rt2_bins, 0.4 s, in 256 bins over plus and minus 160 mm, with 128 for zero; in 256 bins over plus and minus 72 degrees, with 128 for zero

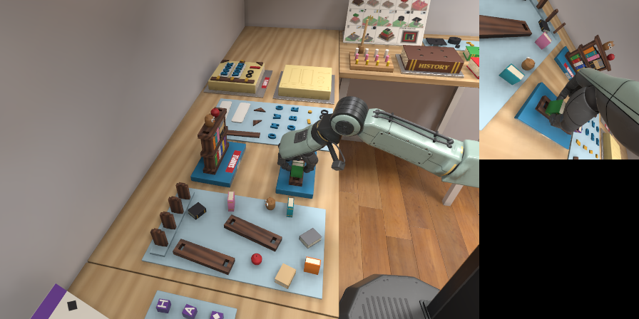R 495 -192 70, -14 -31 -94, 98 -20 -8, 19, tips 19 29 148, 20 82 150, 8 54 76, -13 51 68. Camera 582 487 690, 9 -75 -66, -100 -9 -3

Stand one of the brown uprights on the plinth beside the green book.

0 128 128 133 128 128 128 196 128 124 128 127 133 128 128 127 135 128 127 133
